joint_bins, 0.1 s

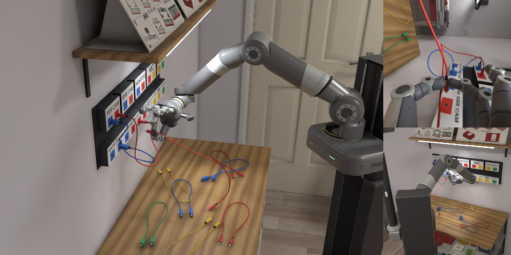R joints 37 55 -13 80 -56 -105 78, 715 -269 1099, 71 67 -20, 14 15 98, 2, tips 0 -15 158, 30 94 176, 0 11 161, -30 94 176. Torso joints 826. Base. Camera 1164 1232 1852, -34 -84 -42, -93 37 1

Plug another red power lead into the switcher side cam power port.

128 128 128 127 128 128 128 0 128 128 128 128 128 128 128 128 128 128 128 128 128 128 128 128
